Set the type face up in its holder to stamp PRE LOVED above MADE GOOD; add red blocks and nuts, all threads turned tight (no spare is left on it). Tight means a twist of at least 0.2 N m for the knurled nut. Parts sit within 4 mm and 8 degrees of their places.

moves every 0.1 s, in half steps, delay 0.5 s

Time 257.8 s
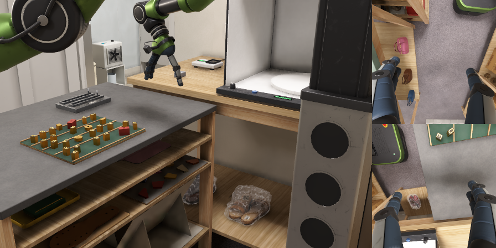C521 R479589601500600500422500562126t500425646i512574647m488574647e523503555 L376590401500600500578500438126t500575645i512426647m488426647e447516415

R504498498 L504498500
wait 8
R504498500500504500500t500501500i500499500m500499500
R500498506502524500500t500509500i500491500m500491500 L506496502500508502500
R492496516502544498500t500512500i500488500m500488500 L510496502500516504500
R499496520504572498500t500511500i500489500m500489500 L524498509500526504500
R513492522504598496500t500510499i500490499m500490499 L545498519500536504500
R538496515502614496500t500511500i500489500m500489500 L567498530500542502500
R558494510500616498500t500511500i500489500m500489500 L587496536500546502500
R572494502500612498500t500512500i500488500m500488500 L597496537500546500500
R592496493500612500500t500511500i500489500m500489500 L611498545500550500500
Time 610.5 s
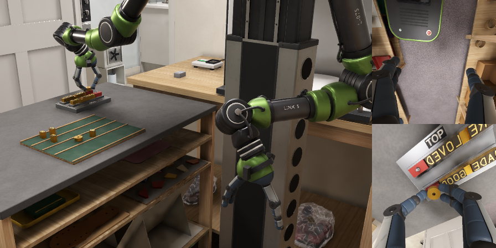C521 R395616669500600500411500454024t500478644i512517645m488520645e441548602 L539635461500600500573500432126t500575645i512426647m488426647e609564491

R502484498502500510500
R504474498502500514500
R502466500500502514500i500503500m500502500
R494470504500512512500t500499501i500505501m500503501
R478478509498524510500t500498502i500505501m500503501
R460490507496550510500i500504501
R444494500492574510500m500502501
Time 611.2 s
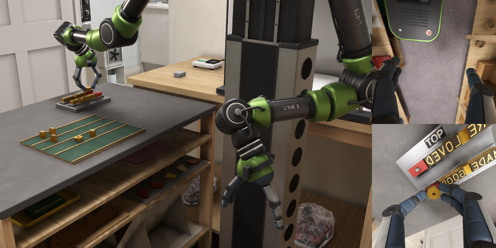C521 R395615669497600501411497454025t500477644i512518645m488520645e443551600 L539635462500600500573500432126t500575645i512426647m488426647e609564491

R434496484490600508500t500499500
R427496470486616508500m500501500
R427496456484628510500i500501500
R430496444484632512500
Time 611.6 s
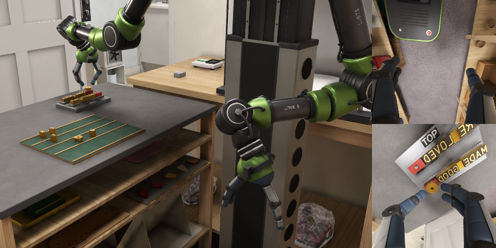C521 R391610670489599501407490465031t500475645i512523646m488523646e442549603 L539635461500600500573500432126t500575645i512426647m488426647e609564491

R438496434484634512500
R450498421484630512500
R467498407484624512500
R489500388484618510500
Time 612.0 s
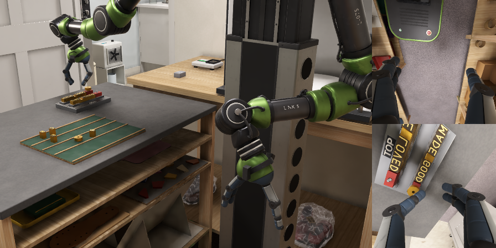C521 R379610667485599503405484527033t500474645i512524646m488524647e432533611 L539635462500600500573500432126t500575645i512426647m488426647e609564491

R514498368484606510500
R540498349484596508500
R561498330484584506500
R577498320486576502500
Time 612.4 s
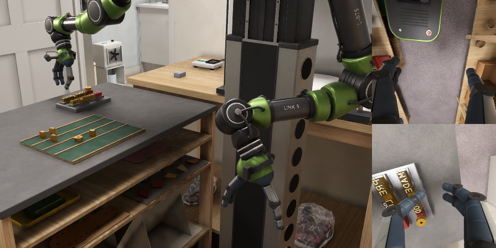C521 R370610657482598508444484581033t500474645i512525646m488525646e433538607 L539635462500600500573500432126t500575645i512426647m488426647e609564491

R589498309486566500500
R597498303486562500500
R603498299488556498500
R605496299488554496500
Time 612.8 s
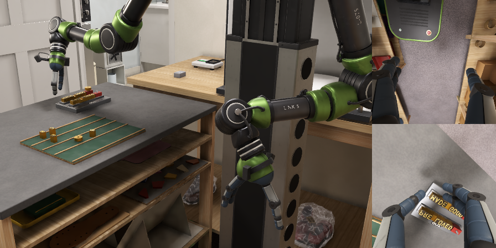C521 R373610631484598510508491599034t500474645i512525646m488525646e450560588 L539635461500600500573500432126t500575645i512426647m488426647e609564491

R603496305490550494500
R595498317490546494500
R584508342492536492500
R570518370492526492500
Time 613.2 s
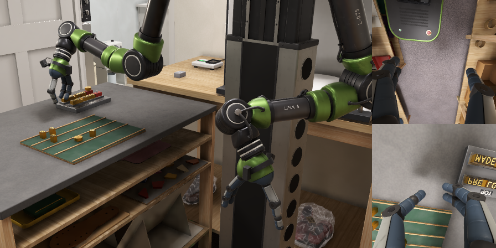C521 R386610603487599509540497592034t500474645i512525646m488525646e474573566 L539635461500600500573500432126t500575645i512426647m488426647e609564491

R552532409494512490500
R534540441494504490500
R517536470496498490500
R508526488498498490500
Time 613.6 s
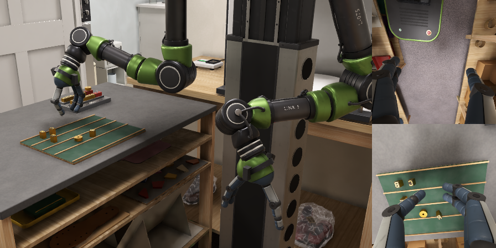C521 R403610571493600506565500576034t500474645i512525646m488525646e500573553 L539635461500600500573500432126t500575645i512426647m488426647e609564491

R502514496
R500506500
hold
hold
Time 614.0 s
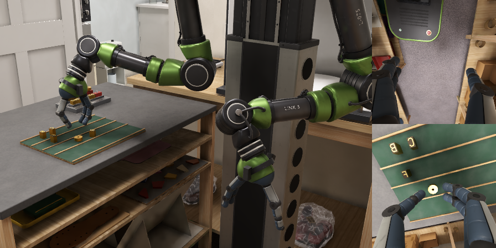C521 R412616555500600503570498571034t500474645i512525646m488525646e509571554 L539635461500600500573500432126t500575645i512426647m488426647e609564491

hold
hold
hold
hold
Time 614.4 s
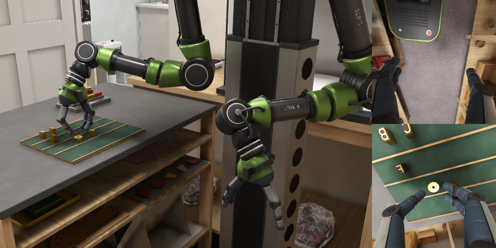C521 R412618554503600503570496572034t500474645i512525646m488525646e508572555 L539635461500600500573500432126t500575645i512426647m488426647e609564491

hold
R500500502
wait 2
R500504502
R500512502498502498500
R500526502
R500536502t500504500i500496500m500496500
R500536502500500500500i500495500m500495500
R500526500t500504500
R500514500t500504500i500495500m500495500
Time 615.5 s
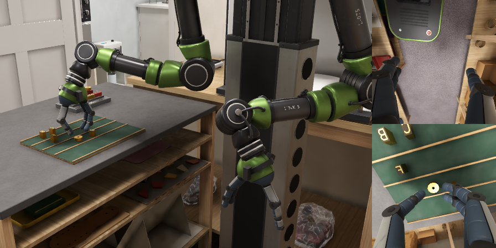C521 R412619554503600503570496572034t500474645i512525646m488525646e508572555 L539635461500600500573500432126t500575645i512426647m488426647e609564491

Rt500504500i500495500m500495500
Rt500505500i500495500m500495500
Rt500499500i500495500m500501500
Rt500499500i500498500
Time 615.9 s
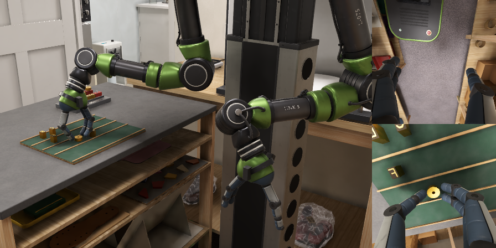C521 R412625555503600502570496571025t500478645i512520646m488520646e507572555 L539635461500600500573500432126t500575645i512426647m488426647e609564491

Rt500504499i500498499m500496499
Rt500508498i500496498m500493498
hold
R502496500502500504500t500505499i500498499m500496499
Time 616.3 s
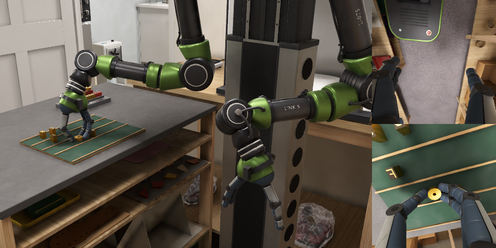C521 R412625555503600502570496571021t500480646i512516647m488518647e508572555 L539635461500600500573500432126t500575645i512426647m488426647e609564491

R502484500506500512500i500498499
R504468500510498518500t500505498i500497499m500495499
R502450500515496522500
R502440508517484522500
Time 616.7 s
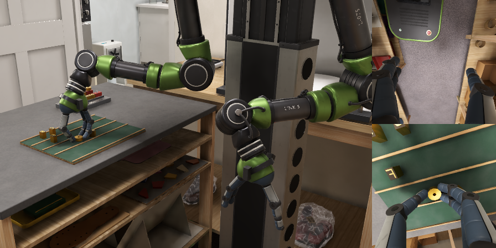C521 R412625555503600502570496571019t500481645i512515646m488518647e508572555 L539635461500600500573500432126t500575645i512426647m488426647e609564491

R497436524521466519500
R493444546524438515500i500496499m500494498
R488456570530412509500t500506499m500493498
R485472592536394505500
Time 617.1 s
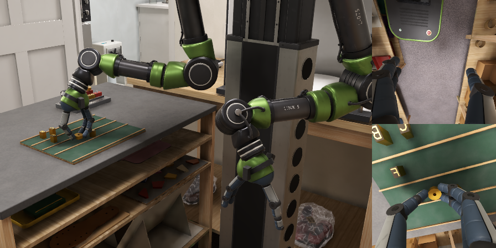C521 R412621555495600507570498572019t500481645i512516646m488518647e513570555 L539635461500600500573500432126t500575645i512426647m488426647e609564491

R483486611542384501500t500506498
R481496621548382499500m500494498
R481500625556386496500
R483500625560392498500
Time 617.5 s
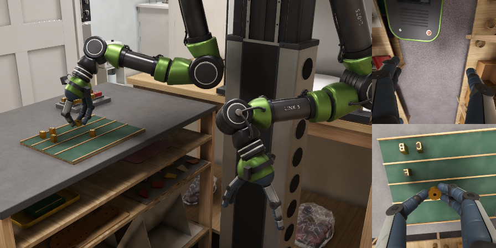C521 R411611561481597517546493589019t500481645i512516646m488518647e513570553 L539635461500600500573500432126t500575645i512426647m488426647e609564491

R485500622562398498500
R487500622558402496500
R489502622554402491500
R489500624546402483500
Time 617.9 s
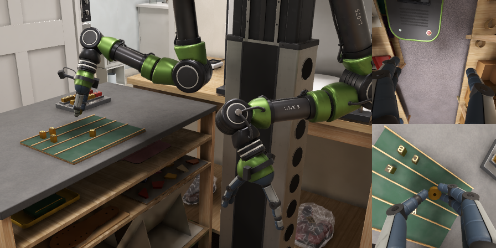C521 R407609583464589526475464590019t500481645i512516646m488518647e501573552 L539635461500600500573500432126t500575645i512426647m488426647e609564491

R491500624539400471500
R493498622535398461500
R495498620531396453500
R497498618531390447500
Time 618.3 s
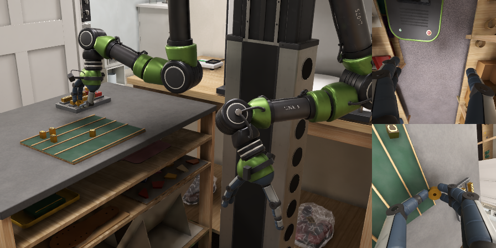C521 R404609601450582528437443553019t500481645i512516646m488518647e494574554 L539635461500600500573500432126t500575645i512426647m488426647e609564491

R499496618531384445500
R501496616531376447500
R505496616531368453500
R507496612529362459500
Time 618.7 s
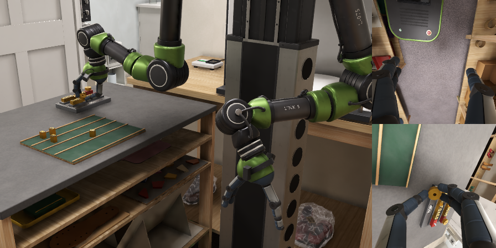C521 R403610621452586515412452495019t500481645i512516646m488518647e481574562 L539635461500600500573500432126t500575645i512426647m488426647e609564491

R511498608527360467500
R511498596523368473500
R510498580517384480500
R508502560512408484500
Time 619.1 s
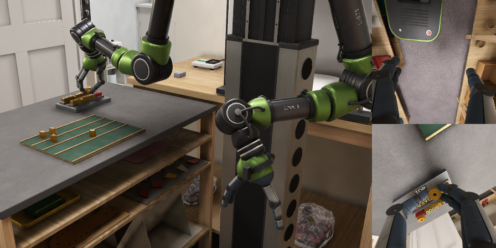C521 R403610640473596503430482431019t500481645i512516646m488518647e470571572 L539635461500600500573500432126t500575645i512426647m488426647e609564491

R505510538504436486500
R505516520500462488500
R502516508494482488500
R500512502494494490500
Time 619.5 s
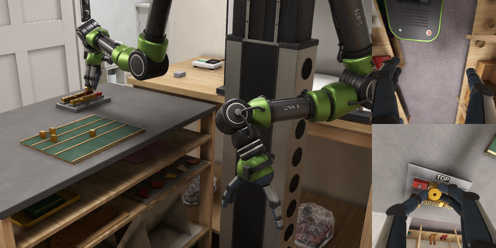C521 R405610657490599500497500400019t500481645i512516646m488518647e469570577 L539635461500600500573500432126t500575645i512426647m488426647e609564491

R500504500
hold
hold
hold
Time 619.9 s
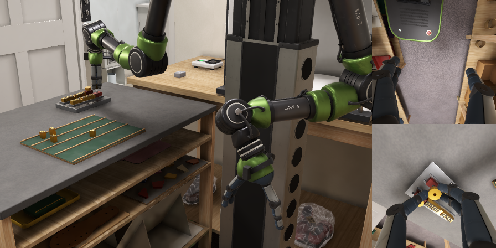C521 R406612662499600497527498404019t500481645i512516646m488518647e467569581 L539635461500600500573500432126t500575645i512426647m488426647e609564491

hold
hold
Rt500505499m500493498
hold
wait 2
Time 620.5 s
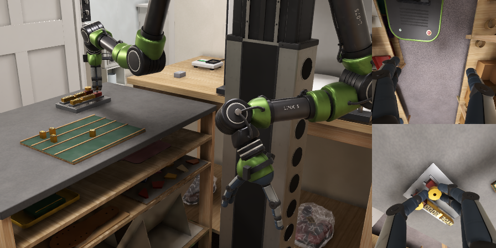C521 R406613662501600496526496404019t500481645i512516646m488518647e466568582 L539635461500600500573500432126t500575645i512426647m488426647e609564491

hold
hold
hold
R502496500500500502500
R504494502498500506500
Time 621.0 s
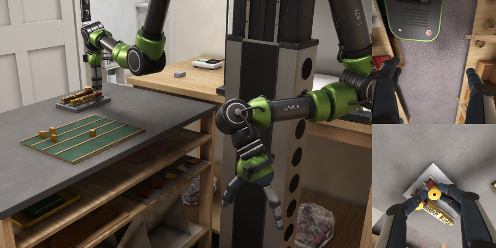C521 R406613662501600496526496404019t500480646i512515646m488517647e466568582 L539635461500600500573500432126t500575645i512426647m488426647e609564491

R506496502
R506502502
R502508500
R502512498
R500512498
R502510498
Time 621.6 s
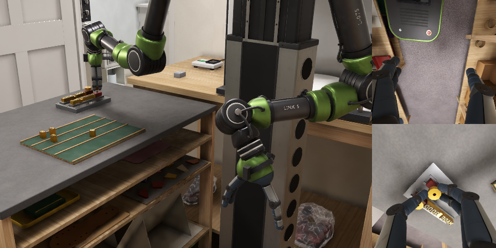C521 R406613662498600495526496404019t500480646i512515646m488517647e467568582 L539635461500600500573500432126t500575645i512426647m488426647e609564491

hold
hold
R502500498i500498499m500494497
R502500494502500500500t500502499i500499500m500498499
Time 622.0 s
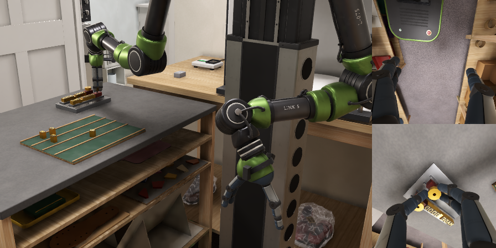C521 R406615662498600495526496404019t500480646i512515646m488518647e467568582 L539635462500600500573500432126t500575645i512426647m488426647e609564491

R502500490t500499500i500501500m500501500
R504498486504500498500t500498500i500502500m500502500
R504498482506500498500t500498500i500504500m500504500
R504498482506500496500t500498499i500505500m500505500
R506498482506500498500t500494499i500511500m500509500
